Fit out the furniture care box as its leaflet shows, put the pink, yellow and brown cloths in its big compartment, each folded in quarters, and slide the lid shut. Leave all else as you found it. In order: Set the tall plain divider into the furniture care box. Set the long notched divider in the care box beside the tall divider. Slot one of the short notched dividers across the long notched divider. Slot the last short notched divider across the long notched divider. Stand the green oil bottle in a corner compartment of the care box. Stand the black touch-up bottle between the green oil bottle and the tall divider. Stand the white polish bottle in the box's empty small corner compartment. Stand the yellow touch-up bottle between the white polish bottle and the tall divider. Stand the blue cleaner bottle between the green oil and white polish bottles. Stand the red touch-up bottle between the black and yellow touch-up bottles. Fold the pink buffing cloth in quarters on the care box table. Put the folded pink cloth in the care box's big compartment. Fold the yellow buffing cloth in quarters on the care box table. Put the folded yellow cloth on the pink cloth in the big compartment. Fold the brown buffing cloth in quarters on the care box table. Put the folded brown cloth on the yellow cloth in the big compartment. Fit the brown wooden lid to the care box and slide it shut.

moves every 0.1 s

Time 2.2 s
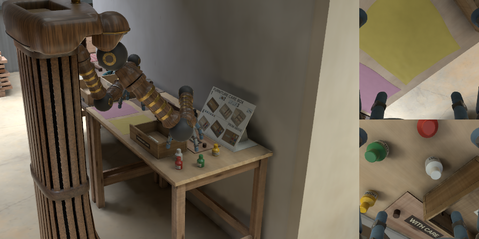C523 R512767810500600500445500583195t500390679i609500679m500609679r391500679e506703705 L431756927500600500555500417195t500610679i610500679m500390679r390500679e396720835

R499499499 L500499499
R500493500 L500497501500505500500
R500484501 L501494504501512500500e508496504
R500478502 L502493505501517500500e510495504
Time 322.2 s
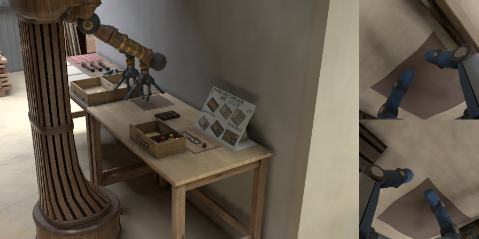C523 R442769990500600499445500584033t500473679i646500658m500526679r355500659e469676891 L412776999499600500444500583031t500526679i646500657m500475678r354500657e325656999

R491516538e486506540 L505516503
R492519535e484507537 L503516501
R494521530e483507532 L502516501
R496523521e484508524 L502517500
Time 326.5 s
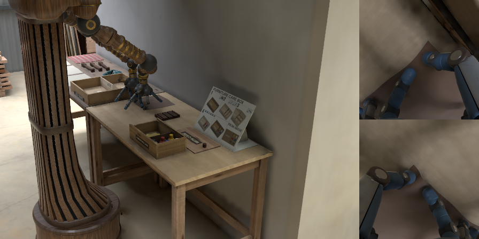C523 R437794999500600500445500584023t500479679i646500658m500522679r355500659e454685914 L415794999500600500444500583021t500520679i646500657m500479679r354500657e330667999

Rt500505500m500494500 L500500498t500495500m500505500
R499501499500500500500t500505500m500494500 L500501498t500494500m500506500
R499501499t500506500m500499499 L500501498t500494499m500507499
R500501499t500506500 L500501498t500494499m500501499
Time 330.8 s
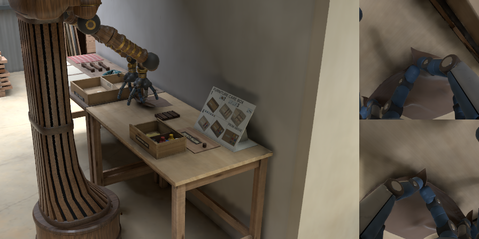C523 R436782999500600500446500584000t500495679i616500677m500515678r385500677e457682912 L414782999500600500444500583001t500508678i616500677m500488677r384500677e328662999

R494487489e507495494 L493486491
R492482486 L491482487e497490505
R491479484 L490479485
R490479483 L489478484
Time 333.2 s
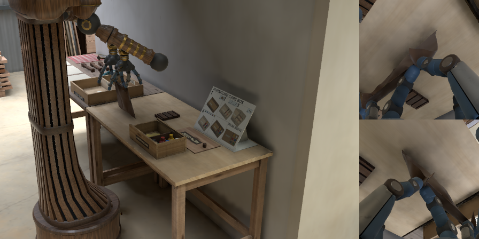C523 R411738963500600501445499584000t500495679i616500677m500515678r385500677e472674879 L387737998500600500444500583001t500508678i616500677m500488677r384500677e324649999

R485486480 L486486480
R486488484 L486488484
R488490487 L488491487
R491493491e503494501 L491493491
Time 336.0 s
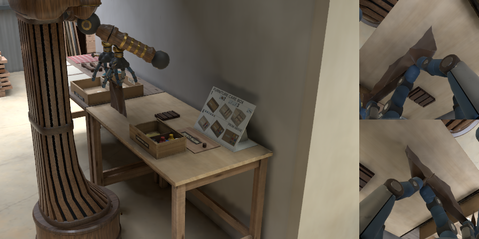C523 R404731955500600500445500584000t500495679i616500677m500515678r385500677e474671879 L381731990500600500444500583001t500508678i616500677m500488678r384500677e326650999

hold
hold
hold
hold
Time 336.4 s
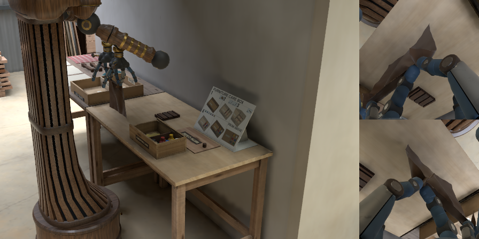C523 R404731955500600500445500584000t500495679i616500677m500515678r385500677e474671879 L381731990500600500444500583001t500508678i616500677m500488678r384500677e326650999

hold
R500502499 L500502500
R501505500 L502505501
R504509502 L504509502
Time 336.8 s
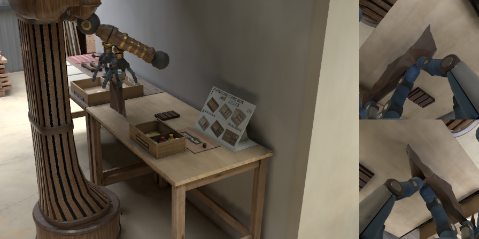C523 R404733956500600500445500584000t500495679i616500677m500515678r385500677e474671879 L381733991500600500444500583001t500508678i616500677m500488678r384500677e325650999

R507512504 L506512503
R511515506 L510514506
R514515508 L513515508
R517514510 L516514510
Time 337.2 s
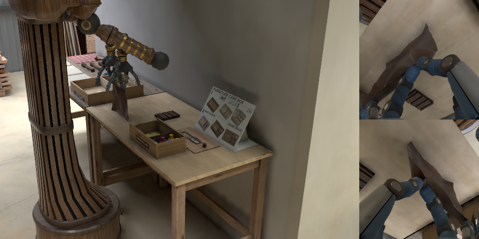C523 R410740959500600500445500583000t500495679i616500677m500515678r385500677e474672877 L386740994500600500445500583001t500508678i616500677m500488678r384500677e326652999

R518513511 L518513511
R519513510 L519512511
R518513510 L518513510
R518513510 L517514510
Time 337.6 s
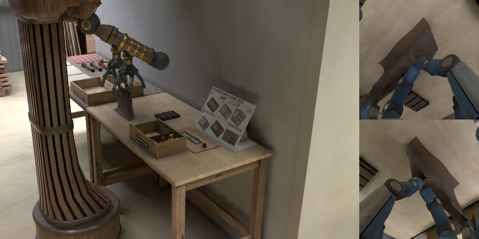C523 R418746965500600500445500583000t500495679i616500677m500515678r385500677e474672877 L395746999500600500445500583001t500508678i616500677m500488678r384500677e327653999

R517514510 L517514510e506501499
R517514510 L517514510e507501498
R517515510 L516515511e506504497
R517515509 L516515510e506505497
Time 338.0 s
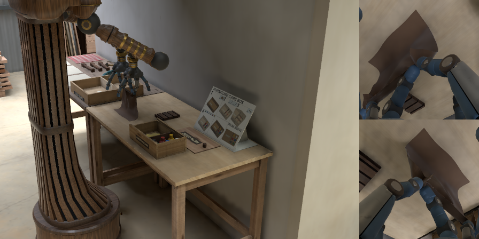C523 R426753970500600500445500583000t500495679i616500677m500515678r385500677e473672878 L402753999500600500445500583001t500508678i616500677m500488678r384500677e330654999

R516516509 L516515510e507505497
R516516509 L516516510
R515516509501499500500 L516516509
R515516509 L515516509
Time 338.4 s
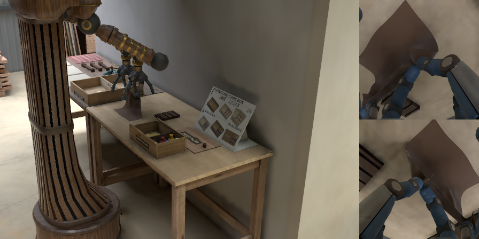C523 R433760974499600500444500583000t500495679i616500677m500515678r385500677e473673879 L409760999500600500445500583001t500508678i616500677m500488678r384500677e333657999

R515516509 L515516509
R513514507e499500507 L512515508
R510512505 L510512506
R506508503 L506508503
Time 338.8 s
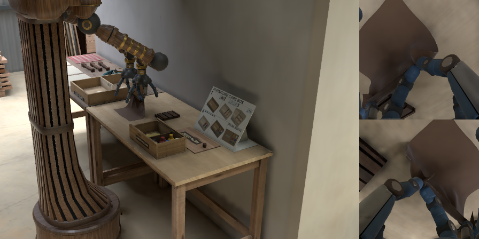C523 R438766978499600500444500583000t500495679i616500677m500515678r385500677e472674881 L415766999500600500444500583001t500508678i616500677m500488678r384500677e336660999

R503505502 L503504501
L501501500
R500500499
hold
hold
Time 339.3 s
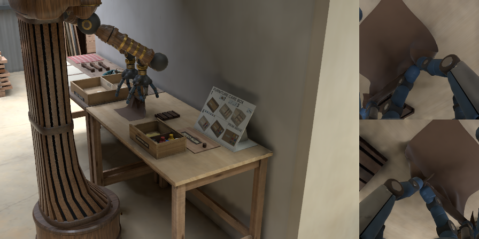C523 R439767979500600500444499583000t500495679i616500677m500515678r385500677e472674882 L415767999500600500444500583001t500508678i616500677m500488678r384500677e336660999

R499501498 L499501498
R498504497 L498504497
R497508495 L497508496
R495512494 L495511495
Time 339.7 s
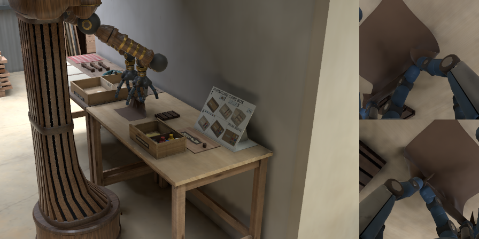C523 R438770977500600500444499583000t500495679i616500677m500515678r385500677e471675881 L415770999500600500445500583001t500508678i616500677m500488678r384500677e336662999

R493515492 L493515493
R491516491 L490517491
R488516490 L488517490
R486515489 L487515489
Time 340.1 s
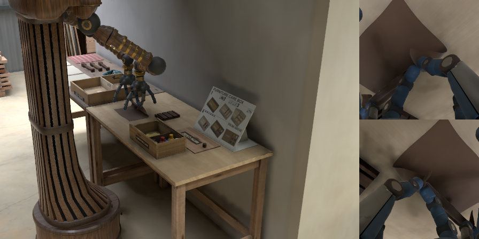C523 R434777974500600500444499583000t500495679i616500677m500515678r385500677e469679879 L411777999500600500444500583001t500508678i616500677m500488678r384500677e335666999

R486515488500500499500 L485514488e498508497
R485514488 L484514488
R484513488 L484513489
R484512488e496505498 L484512488
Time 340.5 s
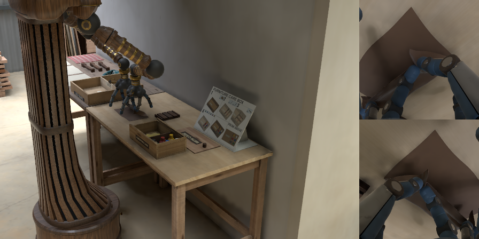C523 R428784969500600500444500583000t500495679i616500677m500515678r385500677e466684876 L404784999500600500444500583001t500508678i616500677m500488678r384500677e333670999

R483512487 L483511487
R483510487 L483510488
R483510487 L483510488
R484509488499501500500 L483510487
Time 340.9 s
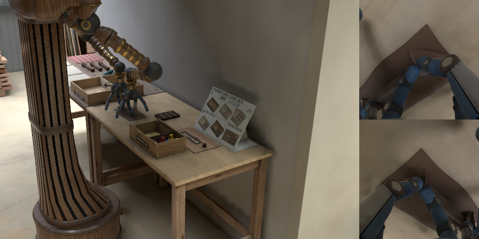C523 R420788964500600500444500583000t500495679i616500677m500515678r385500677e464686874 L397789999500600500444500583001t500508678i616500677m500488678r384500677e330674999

R486509489 L485509489
R489508491 L489507492
R492506494 L493505494
R495503496 L495504496
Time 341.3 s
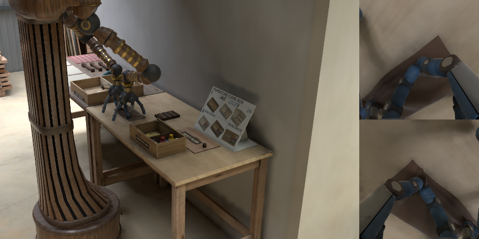C523 R416792960500600500445500584000t500495679i616500677m500515678r385500677e462689873 L393792996500600500444500583001t500508678i616500677m500488677r384500677e328677999

R498501497 L497502498
R499500498
L499499499
hold
L499498499
L499493499
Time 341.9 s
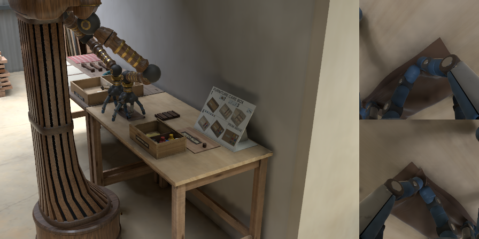C523 R416792960500600500445500584000t500495679i616500677m500515678r385500677e462689873 L393792995500600500444500583001t500508678i616500677m500488678r384500677e328678999

R498499498 L499487500
L499485500
R498500498 L499484500
R498500498 L499484500
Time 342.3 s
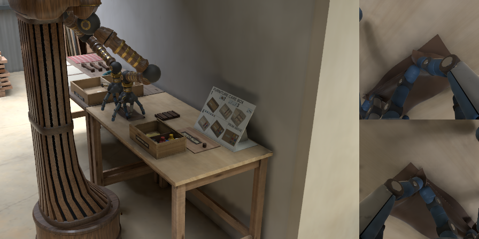C523 R415792960500600500445500584000t500495679i616500677m500515678r385500677e462689872 L392786995500600500445500583001t500508678i616500677m500488678r384500677e327675999

R498499498 L499485500
L498491499
hold
hold
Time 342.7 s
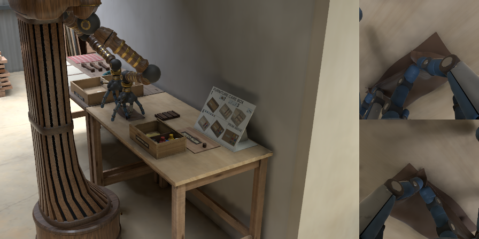C523 R415792960500600500445500584000t500495679i616500677m500515678r385500677e462689872 L392782996500600500444500583001t500508677i616500677m500487678r384500677e327673999

hold
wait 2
L499507500
L500515499
L502515497
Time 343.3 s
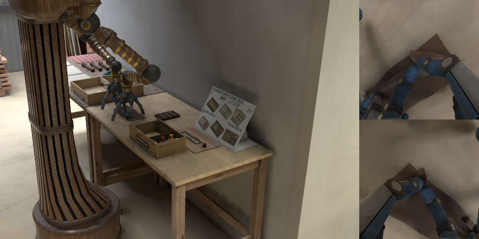C523 R415792960500600500445500584000t500495679i616500677m500515678r385500677e462689872 L392786995500600500444500583001t500508677i616500677m500488678r384500677e327675999

L504511494
L505509493
L505509493
L503508495
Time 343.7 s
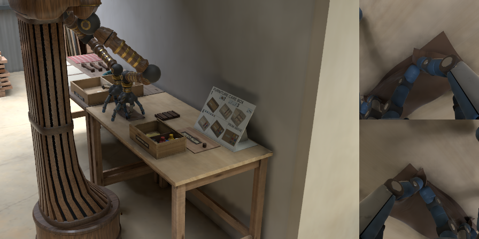C523 R415792959500600500445501584000t500495679i616500677m500515678r385500677e462689872 L395790993500600500444500583001t500508677i616500677m500488678r384500677e330678999

L501507497
L498505501500501499500
L495502504
L494500505
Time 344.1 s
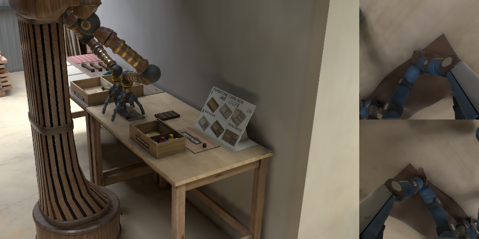C523 R415792959500600500445501584000t500495679i616500677m500515678r385500677e462689872 L394792994501600500445501584001t500508677i616500677m500488678r384500677e329679999

L494500504
hold
L499500501
hold
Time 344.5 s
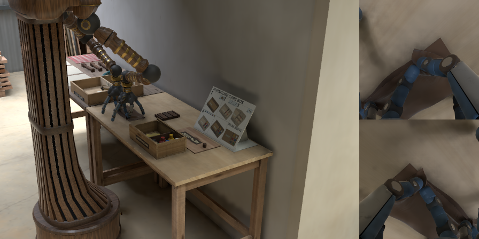C523 R415792960500600500445500584000t500495679i616500677m500515678r385500677e462689872 L393793995501600500445501584001t500508677i616500677m500488678r384500677e328678999

hold
R499502499 L499500499
R498505500 L499501499t500497498
R499505499t500500499i508500496m500497498r492500496 L499502499t500502499i508500496m500502497r492500496
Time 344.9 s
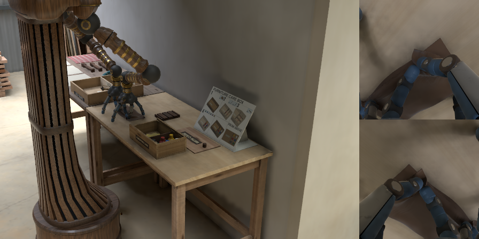C523 R415793960500600499445501584000t500495679i616500677m500515678r384500677e461690873 L393793995501600500445501584001t500508677i616500677m500488678r384500677e328678999

R500503498t500488500i517500491m500505500r483500491 L499502500t500511501i517500491m500493500r483500491
R500501497t500481501i528500482m500510501r478500487 L498501501t500516502i522500487m500487502r479500487
R500500497t500483502i520500486m500511502r480500487 L498499501t500514502i519500487m500487503r482500488
R501499497t500486500r485500489 L498499501i514500489r485500489
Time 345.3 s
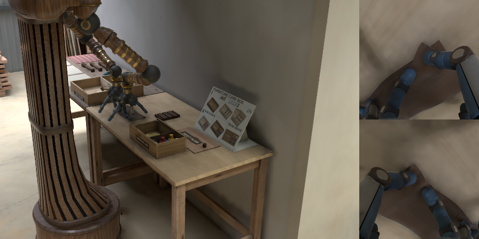C523 R415794959500600500445501584025t500478679i641500662m500523678r360500663e461690872 L392793996501600500445500584028t500524679i639500663m500477679r361500663e327678999

R501500497t500490500i505500496m500506502 L498500502t500505500i509500493
R501500497t500492499 L498500502m500498500r496500496
R501500497m500504501r498500498 L498499502r498500498
R501500496m500501500 L498499502m500499500r497500497
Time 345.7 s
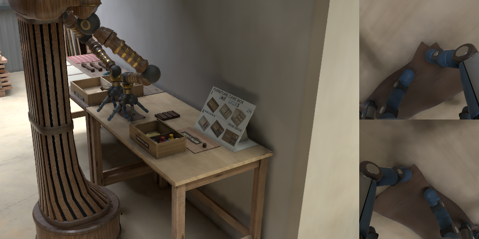C523 R416794958500600500445500584038t500469678i645500658m500527679r356500659e461689871 L391793997501600500445501584033t500527678i646500657m500474679r357500660e326678999

R502500496t500505499i499500501m500494497r500500499 L498500501t500500501r495500496
R502500496t500508498i493500506m500490496r504500503 L497500501m500501499r497500497
R501500496t500499501i500500499m500500501r497500497 Lt500497498i498500502m500506497r500500499
Rt500500502m500504502 L498500501t500495497i493500506m500509496r507500506
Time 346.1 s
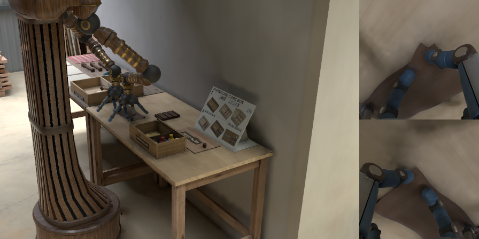C523 R417794957500600500445500584030t500472678i642500660m500522677r361500663e462689870 L391794998501600500445501584028t500525678i645500658m500477677r356500659e325677999

R500499499t500499500i503500497m500501500r493500494 L499499500t500496498i492500507m500507498r508500506
R500494499t500501501i503500498m500503501r494500495 L499494500t500502502i502500498m500495503r497500498
R499490499t500501500 L499489499m500493503
R499487499t500501501 L500487499
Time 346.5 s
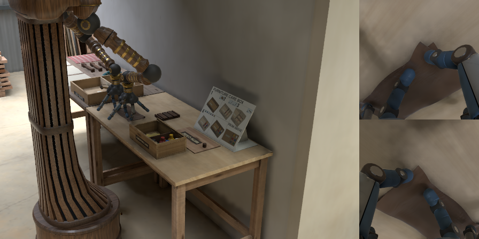C523 R417791957500600500445500584032t500473679i647500657m500525679r355500658e462688869 L390791998501600500445501584030t500525679i642500661m500476678r354500658e325676999

R499486500 L500486500i505500496
R501483503 L499482503
R502479506 L498479506i502500498
R503477507 L497477508
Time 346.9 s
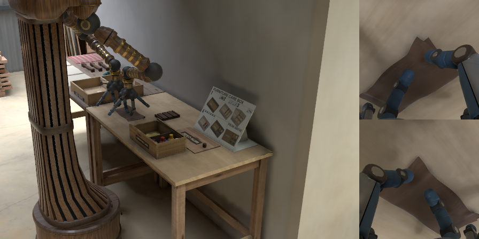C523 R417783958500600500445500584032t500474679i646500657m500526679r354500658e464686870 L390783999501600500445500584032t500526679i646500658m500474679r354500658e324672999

R503478506 L497478508
R501486503 L498486504
hold
hold
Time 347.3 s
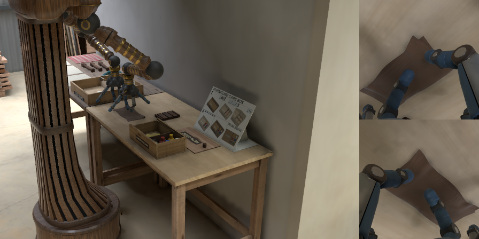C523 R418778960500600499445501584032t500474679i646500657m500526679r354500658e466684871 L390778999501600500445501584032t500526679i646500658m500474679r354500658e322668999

hold
hold
hold
R499500500
hold
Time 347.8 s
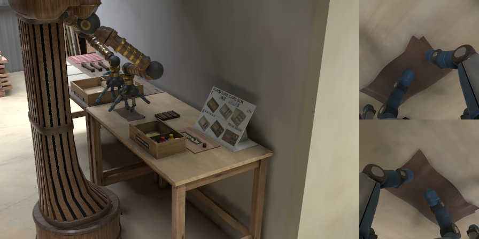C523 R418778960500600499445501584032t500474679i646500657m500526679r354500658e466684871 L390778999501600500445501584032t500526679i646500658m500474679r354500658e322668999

hold
R500500499
hold
Rt500497500m500503500
R499499501t500492500m500508500 L498498501
R498499504t500493500 L497496504
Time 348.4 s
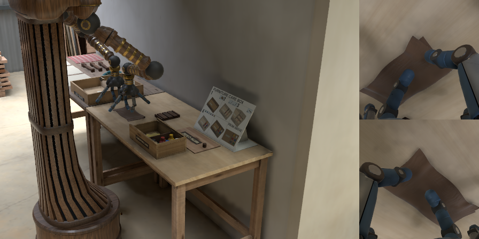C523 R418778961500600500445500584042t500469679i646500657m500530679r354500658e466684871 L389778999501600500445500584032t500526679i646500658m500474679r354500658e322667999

R497500509 L495494507
R496501513 L494492511
R495501517 L492488515
R494501519e497502521 L491485517
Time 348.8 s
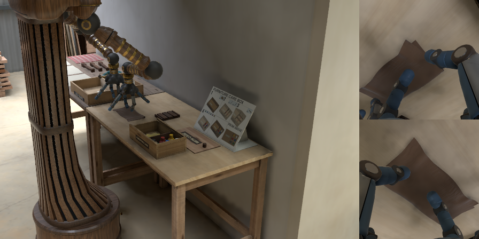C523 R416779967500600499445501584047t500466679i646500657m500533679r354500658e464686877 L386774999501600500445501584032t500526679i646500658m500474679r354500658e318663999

R494502519 L491484517
R496503519501499500500 L492484517500499501500
R496504519 L493483515
R496505520 L494482514
